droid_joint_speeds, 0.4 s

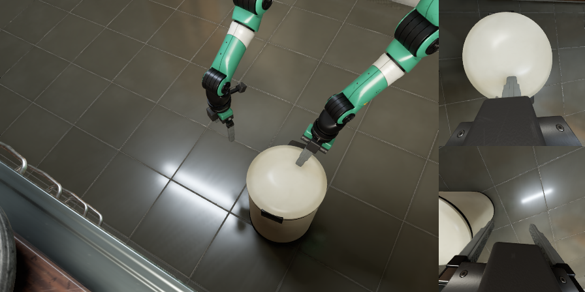R joints 8 11 44 0 -55 19, 262 -237 406, 0 -1 -100, -45 -89 0, 80. L joints -34 3 48 0 -29 33, 252 32 402, 31 -21 -93, -4 -98 20, 0. Torso joints 107. Camera 719 144 1377, -36 -33 -88, -52 85 -10

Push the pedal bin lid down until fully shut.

[0.00, 0.00, 0.00, 0.00, 0.00, 0.00, 0.00, -0.01, 0.01, -0.02, -0.01, 0.00, 0.01, 1.00, 0.000]
